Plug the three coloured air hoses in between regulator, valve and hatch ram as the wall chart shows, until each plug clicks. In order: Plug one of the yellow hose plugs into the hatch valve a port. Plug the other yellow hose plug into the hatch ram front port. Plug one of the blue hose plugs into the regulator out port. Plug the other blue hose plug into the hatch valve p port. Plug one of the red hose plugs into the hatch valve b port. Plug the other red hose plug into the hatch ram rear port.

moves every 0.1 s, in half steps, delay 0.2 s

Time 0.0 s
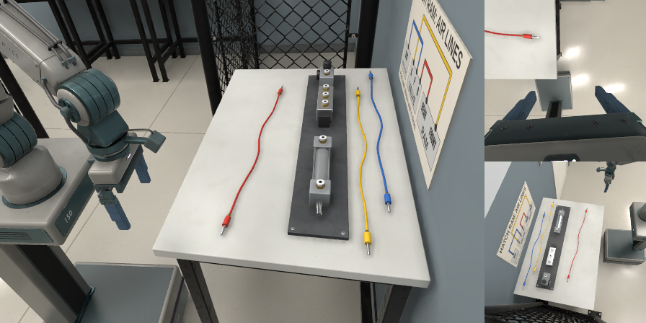C541 R438623367500600500488500401110e372521407

hold
B500500502
B500500508
B500500517
B500500527
R501500502 B500500536
B500500544
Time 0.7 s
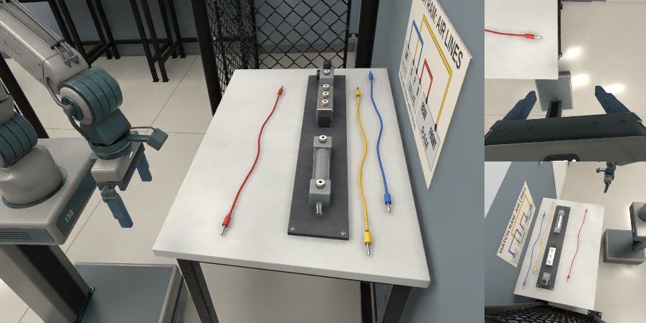C541 R439623370500600500490500400110e372521408

R501500502 B500500550
B500500556
B500500563
B500500569
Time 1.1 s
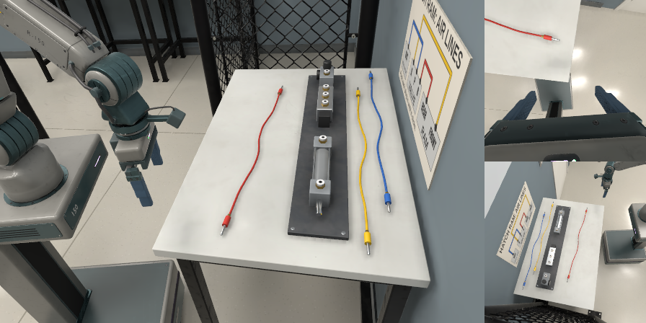C541 R445623383500600500502500400110e374521413

B500500574
R501500502 B500500578
B500500581
B500500584
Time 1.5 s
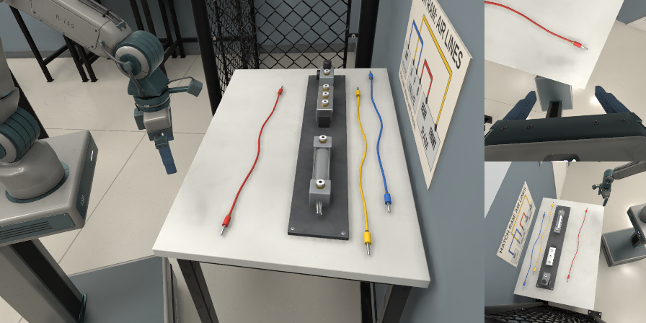C541 R450623406500600500522500402110e374521422

B500500585
B500500587
B500500586
B500500585
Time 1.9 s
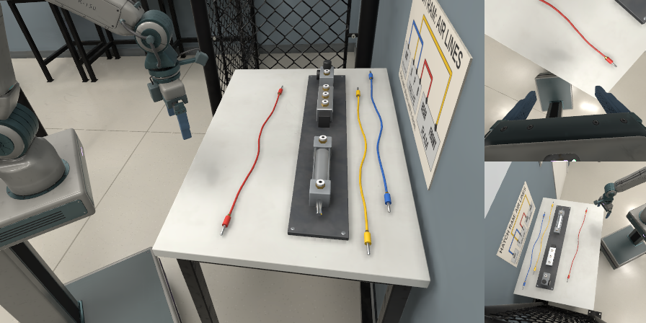C541 R450623435500600500545500411110e373521432

B500500583
B500500580
B500500576
B500500571
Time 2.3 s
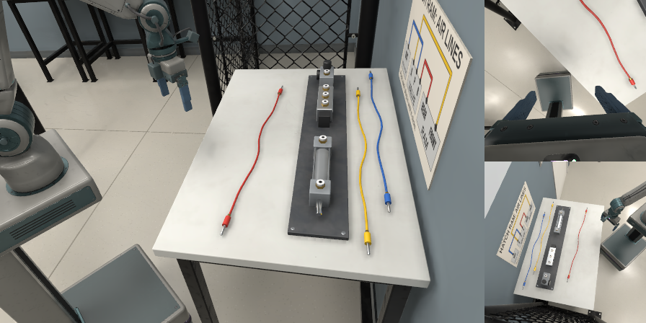C541 R443623464500600500565500424110e369521442

B500500566
B500500559
R499500498 B500500552
B500500545
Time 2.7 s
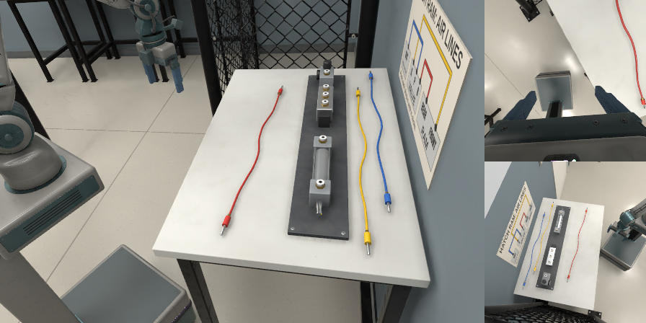C541 R432623487500600500580500440110e364521450

R501500497 B500500538
B500500530
B500500521
B500500512
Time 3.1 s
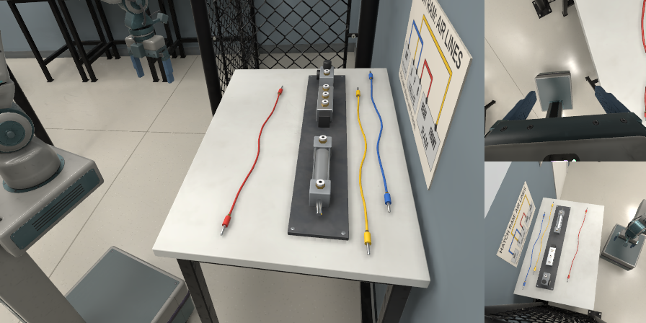C541 R422623500500600500587500451110e360521454

R502500499 B501500504
B509500500
B521500499
B534500499
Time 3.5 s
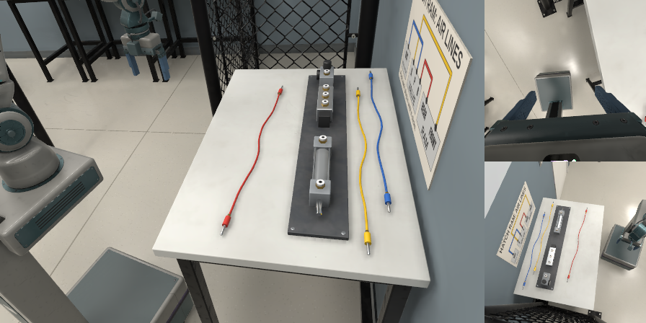C541 R419623503500600500589500455110e359521455

B546500499
B555500500
B561500500
B564500500
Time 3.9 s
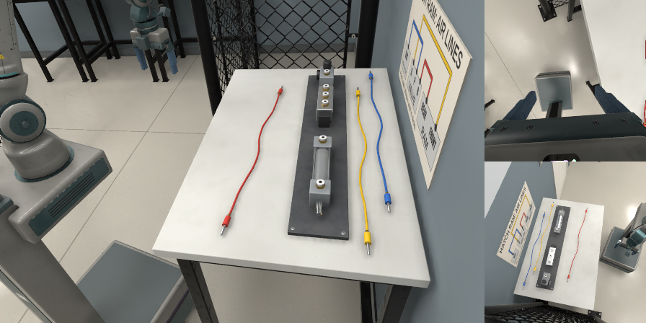C541 R424623515500600500589500455110e364521467

B565500500
B562500500
B556500500
B548500499
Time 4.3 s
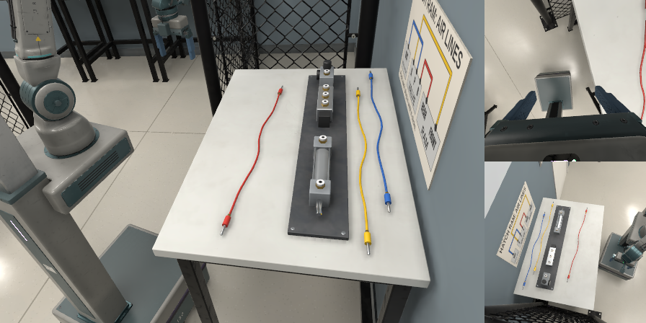C541 R438623542500600500589500455110e379521496

B538500499
B525500500
B512500500
B503500497
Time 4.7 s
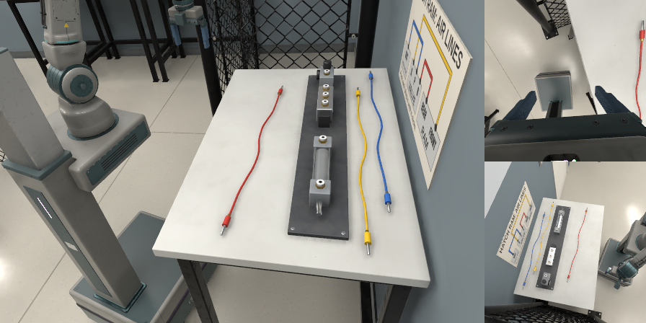C541 R446623558499600500589500455110e386521509

B502500491
B504500482
B508500473
R502500499 B510500465
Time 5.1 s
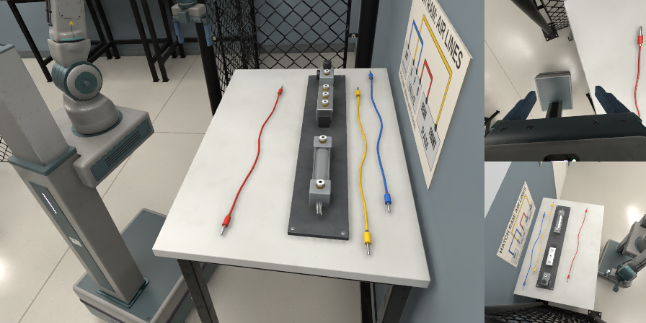C541 R448623560500600500589500454110e387521512

B513499458
B515499451
B516499445
B518499440
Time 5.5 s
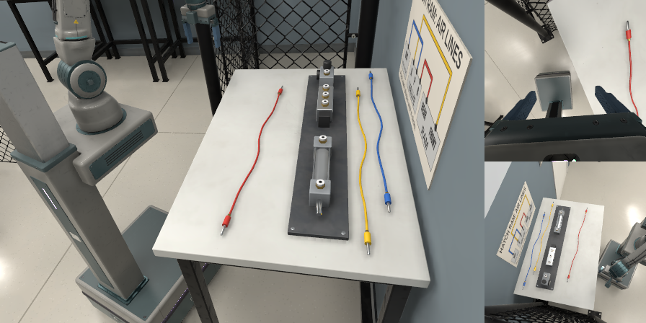C541 R457623554500600500584500446110e392521513

R499500498 B520499434
B522499429
R502500499 B523498424
B523498420
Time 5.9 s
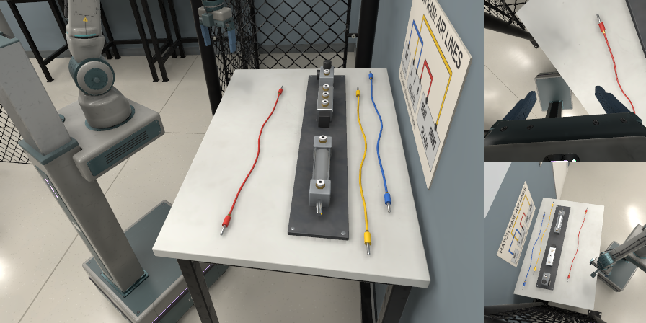C541 R475623541500600500572500430110e404521513

B524498418
B525498417
B526498415
B526498414
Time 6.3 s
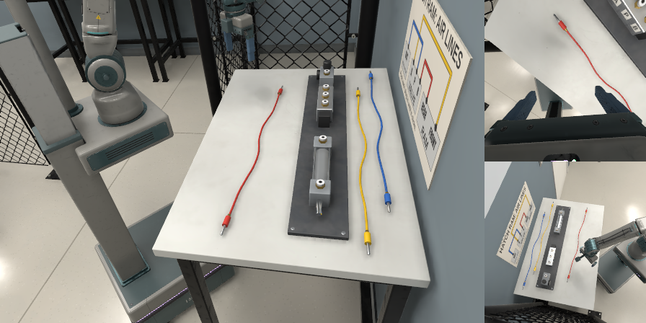C541 R490623523500600500556500417110e414521511

R499500498 B526498415
B525498416
B524498418
B524498420
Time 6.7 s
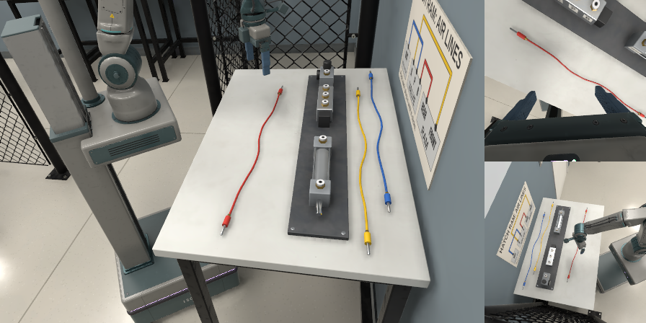C541 R504623495500600500530500405110e429521504

B523498424
B522498428
B520498433
B519498439
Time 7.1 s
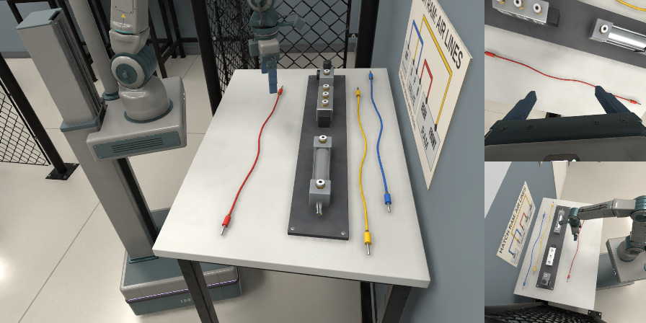C541 R509623469500600500507500400110e438521496

B517498445
R501500502 B515499451
B513499457
B511499464
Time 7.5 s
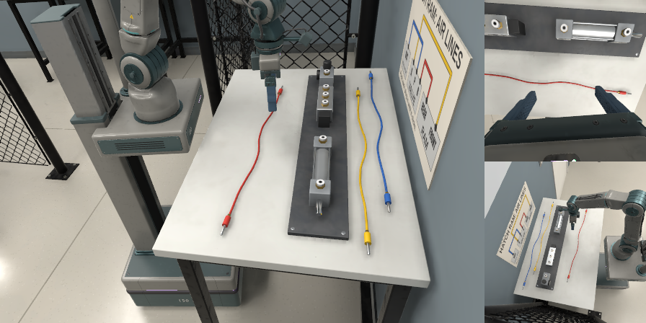C541 R509623449500600501489500401110e444521488

B508499471
B506499480
B504499487
R501500502
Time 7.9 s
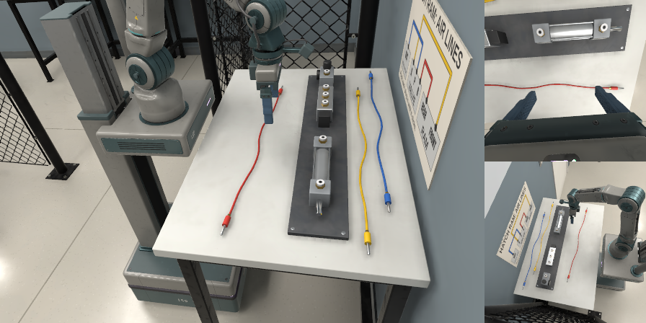C541 R508623439500600501480500402110e446521484

hold
hold
hold
R503500501500500500496 B500500500
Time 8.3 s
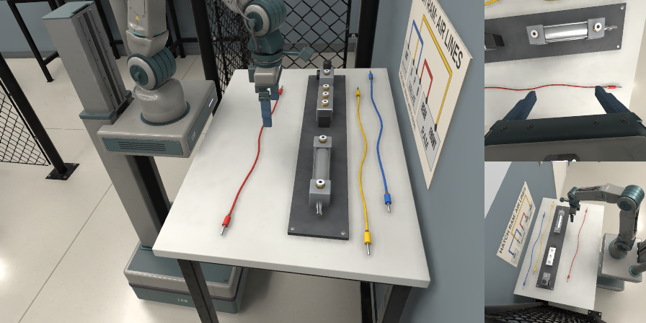C541 R508623437500600501478500402110e446521484

R507502508503504501500
R516504518503508503489
R532506533508514506500
R546508548511522507484
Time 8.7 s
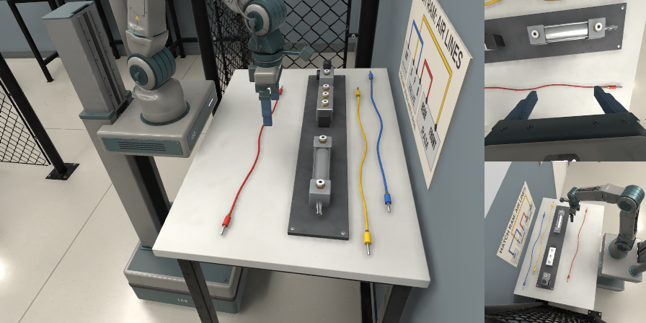C541 R508623438500600501477501403106e447521484

R556512561513528508500
R566512571516532509485
R570514576516534511500
R570514576516534511486
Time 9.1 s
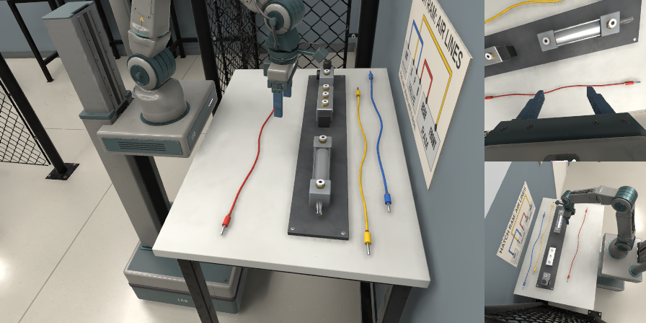C541 R519626449495599510460507409066e457525483

R568514576516534511500
R567514575518534509491
R569514574518534509500
R569514574516534509500
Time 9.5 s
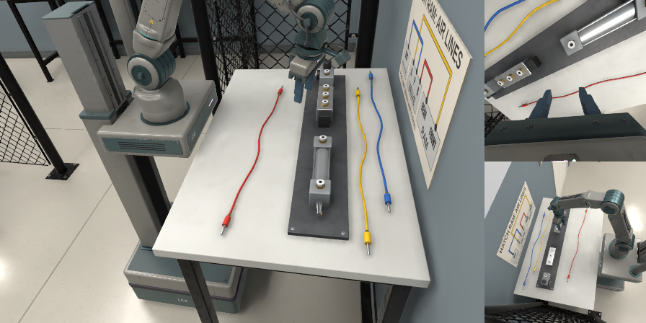C541 R532628463491597522440512421050e466529482

R570514576516532511500
R570514576518532509500
R570514576518534509500
R567514575518536509500
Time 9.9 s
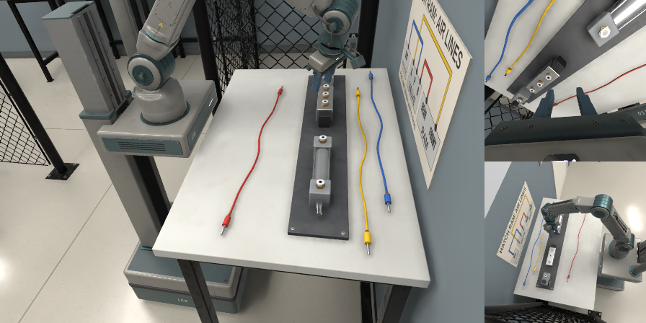C541 R547631479491593536421515440041e478536483

R567514575516534509500
R567516575516534509500
R567522575518534509500
R565530573518534509500
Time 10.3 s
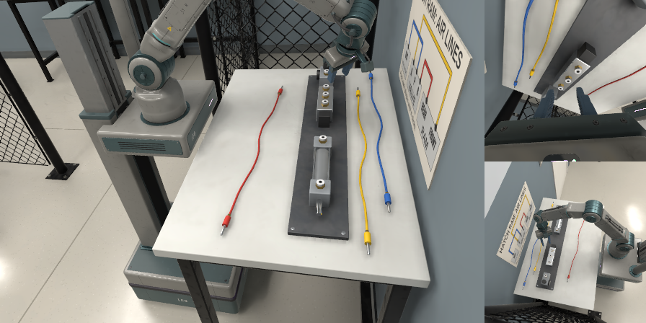C541 R562634495495587549408515464041e488544485

R561542568518534509500
R553552564516534509500
R547564560516534509500
R542572556516532509500
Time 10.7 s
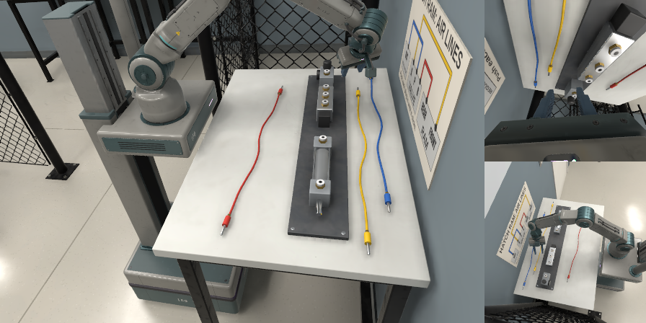C541 R576640510502580560401510489041e497553487

R534572546515528508500
R527564535512524504500
R516546524507516502500
R509530514503508501500
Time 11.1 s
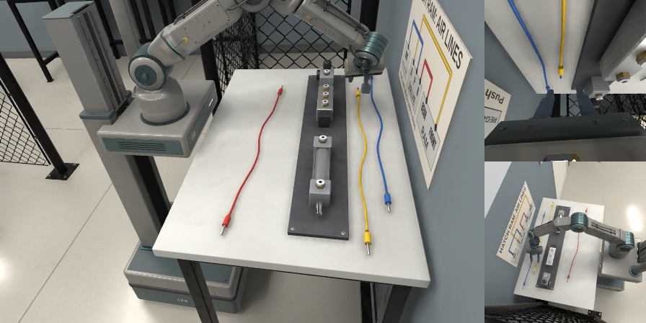C541 R585656523511572568401501515041e505566489

R504514507
R501504502500502500500
hold
hold
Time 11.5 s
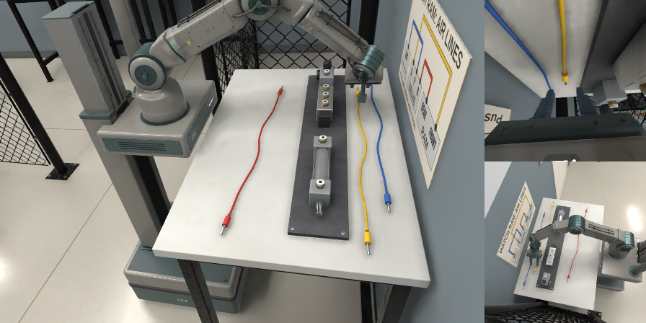C541 R587662526514571569402500520041e507569489

R501506504500500500496
R501514510500500500490
R502528518500502500500
R504538524
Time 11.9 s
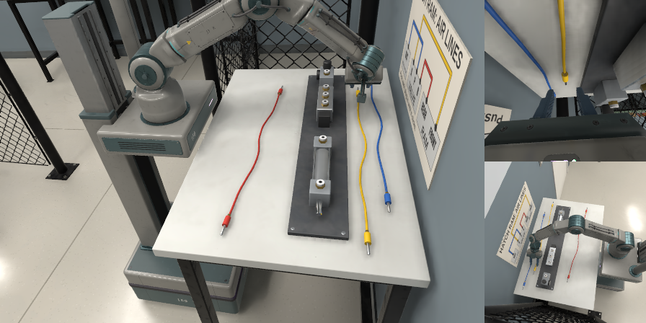C541 R587662526515571569402500521037e507569489

R503540522
R503536516
R501524508
R501514504
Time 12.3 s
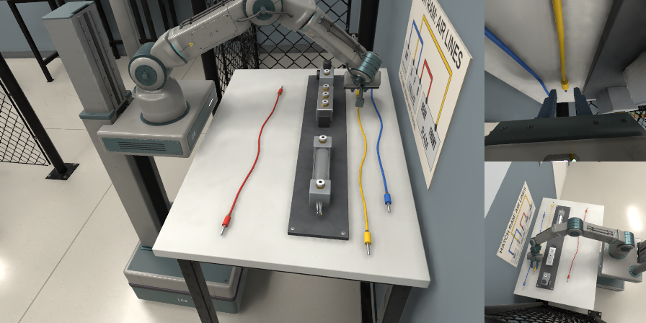C541 R588669530515571569402500522031e509573491

hold
hold
R499500498500502500469
hold
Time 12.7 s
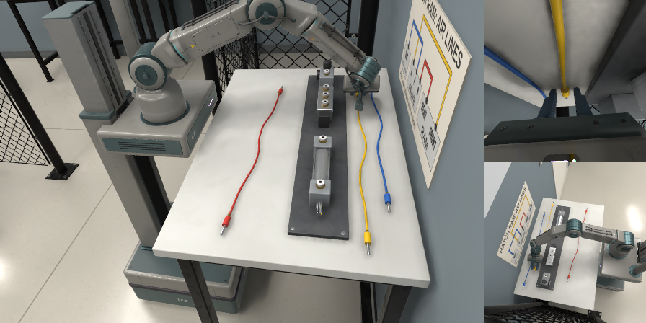C541 R588673532515571569402500522031e510576491

hold
hold
hold
hold
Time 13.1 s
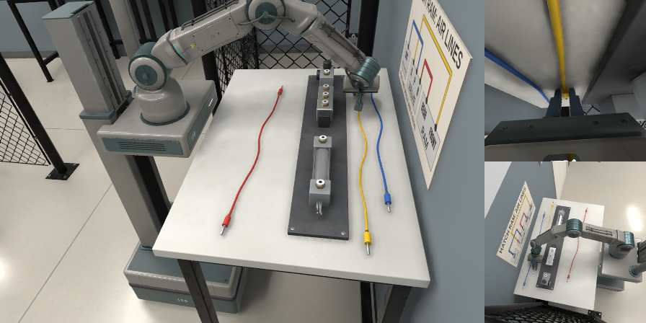C541 R588673531516571569403500523013e510576491

R500492500497498499500
R501484502495496497500
R499472503491490492500
R499462503486486490500
R501454502478482486500
R501450504475480483500
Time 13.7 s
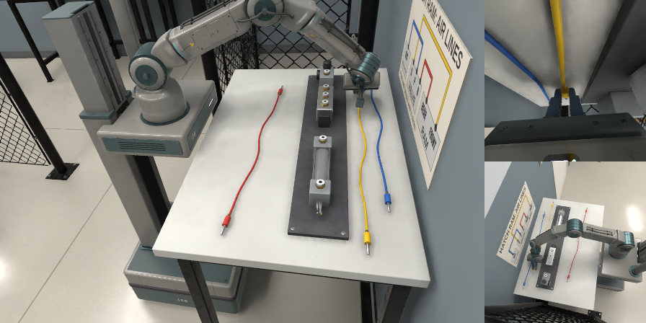C541 R588670532515573567402503519013e509573493

R501450504473478484500
R501450502473478484500
R503450503473478482500
R503450503473478482500
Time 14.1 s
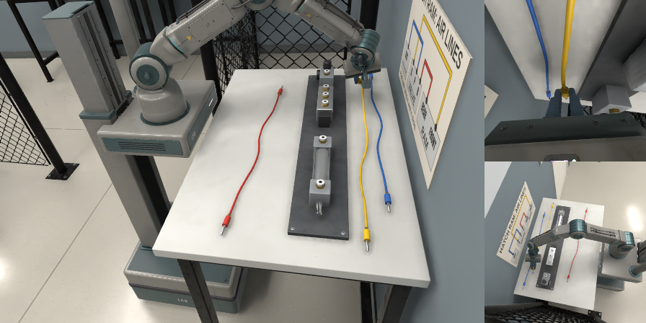C541 R589660532515582556401516503013e505564499

R503450503473476484500
R505450503473476484500
R506450504473478482500
R504450505473478482500
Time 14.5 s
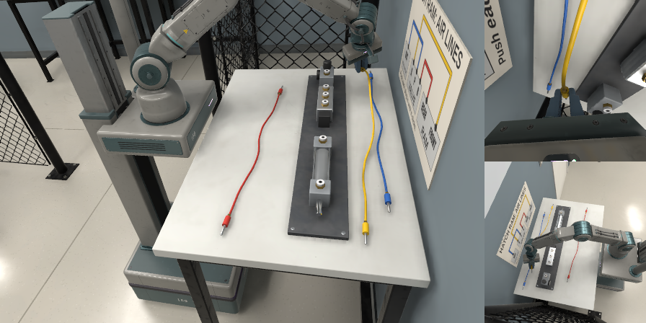C541 R589650533518589542405527482013e500557506

R501452502473478482500
R497452499473478482500
R488456496473478484500
R478460492473478484500
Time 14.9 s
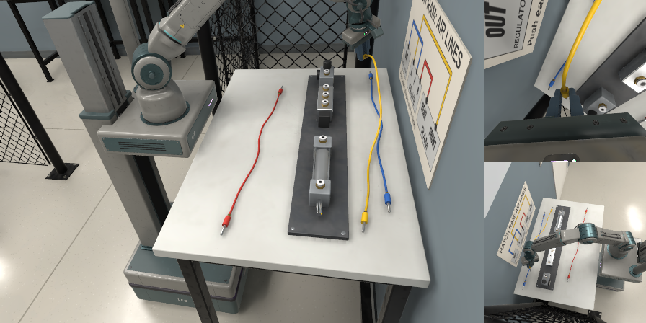C541 R590639534524593527414533461013e494551513

R472470486473478482500
R465476484473478482500
R460486482473478484500
R458494480473478484500
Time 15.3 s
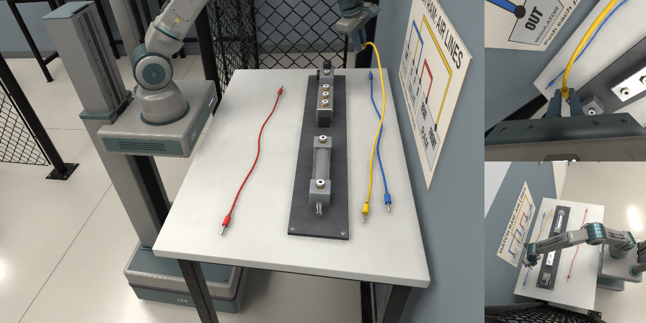C541 R586631532533594513427534441013e485542517

R455500479471478482500
R455504479473478482500
R456508481473478484500
R458512480473478484500
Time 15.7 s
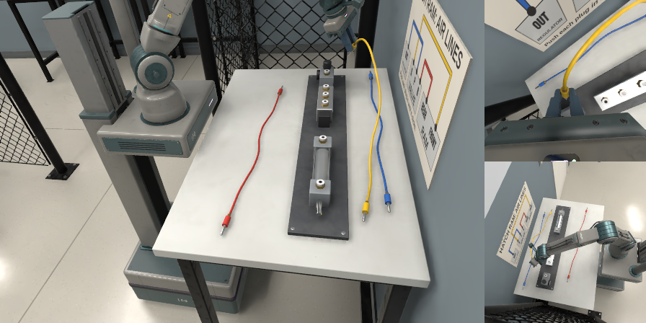C541 R576629528545589499444527422013e471533520

R458516482473478484500
R461520484473478482500
R463528483473478482500
R464532487473480484500
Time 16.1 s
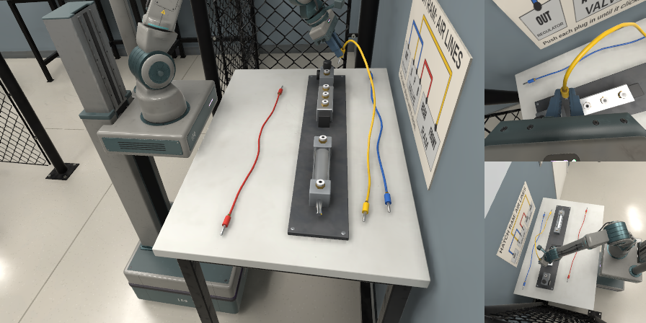C541 R568632525555583492459518411013e464530524

R469534489478482486500
R473532490482486489500
R480526490489492493500
R487516494494496496500
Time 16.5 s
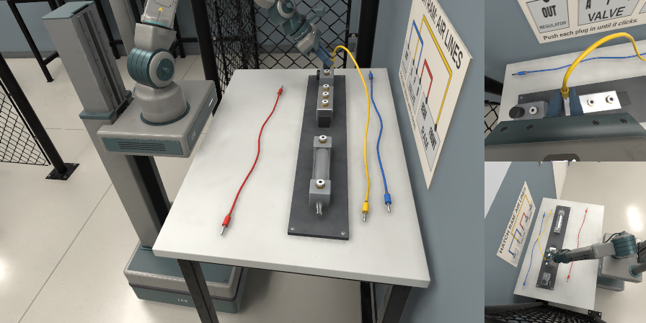C541 R561638522566574487475505403013e458533539

R494508496
hold
hold
hold
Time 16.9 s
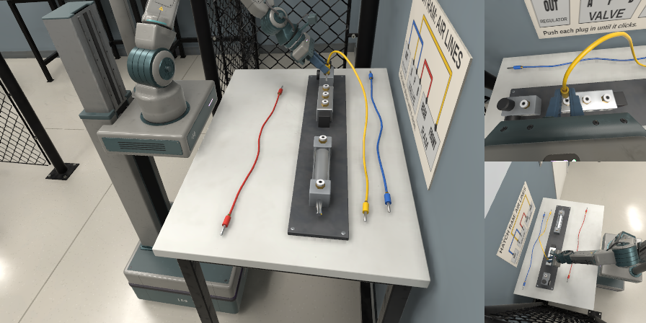C541 R558642520569571486480500402013e457537546

R497506499499500498500
R496512499496500495500
R496520501496500493500
R497524503496500495500
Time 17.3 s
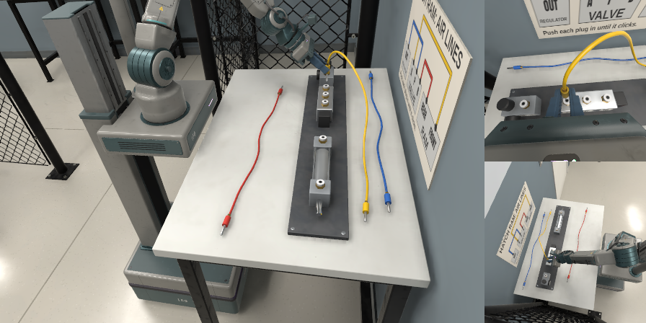C541 R557642520569571486480500402013e457537547

R500526500499500496500
R500528500
R498530501
R500530500
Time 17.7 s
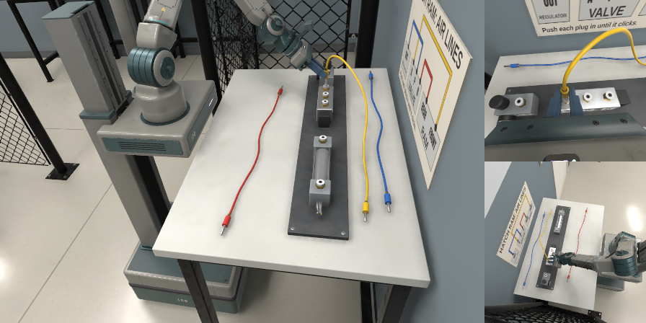C541 R557647520572567484479499402013e458543555

R500536500
R498536501
R498538501
R498528501
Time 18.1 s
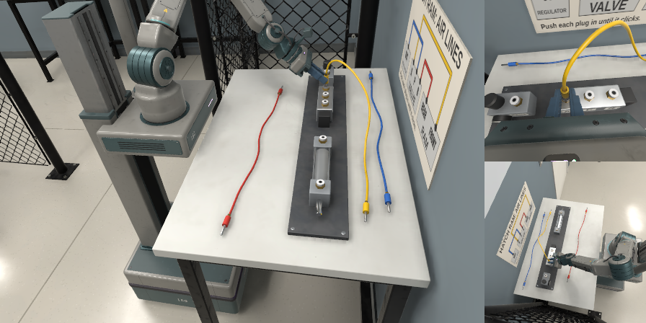C541 R557652520574566484479500402013e462549559

R498516501
R498508501
R498502501
R498496501
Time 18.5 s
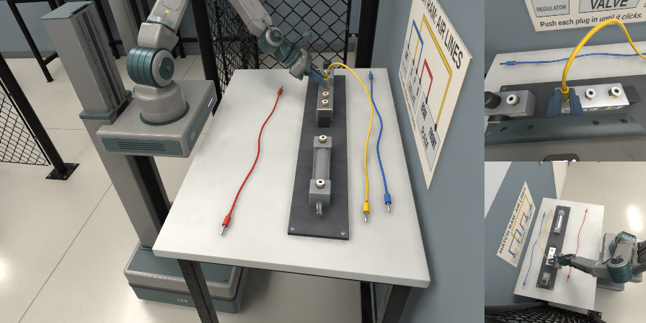C541 R557654520574565484479500402013e462550560

hold
hold
R498496501500500500512
hold
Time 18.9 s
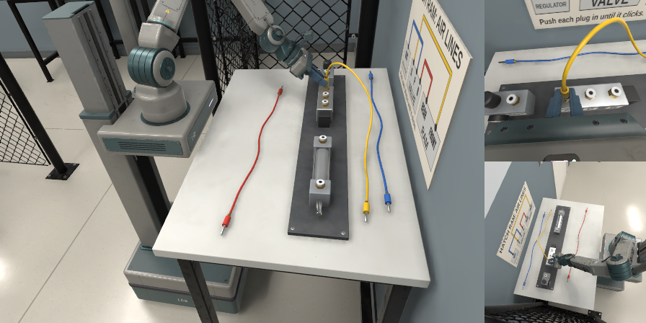C541 R557654520572568484479499402013e462548558

hold
hold
hold
hold
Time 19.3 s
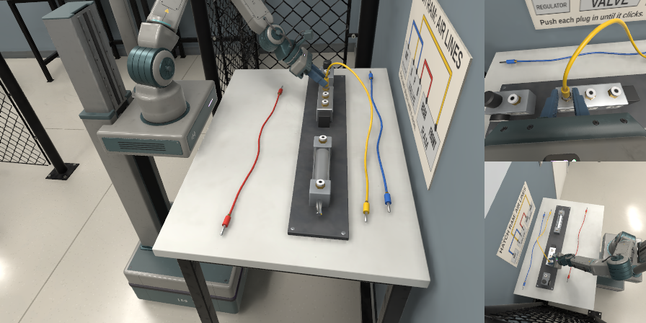C541 R557653521572568484480499402025e462548558

R492494501
R482484502498498501500
R468468500496496506500
R456454496495492510504
R450440483491488516500
